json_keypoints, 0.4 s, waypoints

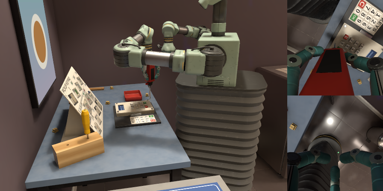R 340 -387 1049, 0 0 -100, -86 -50 0, 20, tips 0 -18 133, 16 9 133, -15 9 133. L 380 -41 1059, -5 1 -100, 7 100 0, 40, tips 0 25 146, 35 -12 148, -15 -16 143. Base. Camera 7 1225 1446, 29 -89 -35, -96 -29 -4
{"right": {"points": [339.7, -387.1, 1168.8, 357.0, -376.7, 1048.9, 322.8, -396.6, 1048.7], "thumb": [0.0, -17.5, 132.6], "index": [15.9, 8.6, 132.7], "middle": [-15.4, 8.8, 132.8]}, "left": {"points": [386.0, -41.9, 1178.6, 381.9, -11.1, 1058.9, 377.6, -71.3, 1058.7], "thumb": [0.0, 25.4, 146.1], "index": [35.3, -12.3, 148.0], "middle": [-15.2, -15.6, 143.4]}, "base": [0.0, 0.0, 0.000]}

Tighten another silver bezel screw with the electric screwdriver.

{"right": {"points": [341.0, -386.1, 1168.5, 358.0, -376.1, 1048.6, 324.1, -395.8, 1048.5], "index": [15.1, 8.0, 132.8], "middle": [-14.6, 8.2, 132.8]}, "left": {"points": [414.0, -92.8, 1174.7, 411.4, -68.9, 1055.0, 402.9, -113.5, 1054.8], "thumb": [0.0, -3.7, 130.1], "index": [-10.3, 7.9, 121.0], "middle": [10.9, 2.4, 124.4]}, "base": [0.2, 0.2, 0.000]}
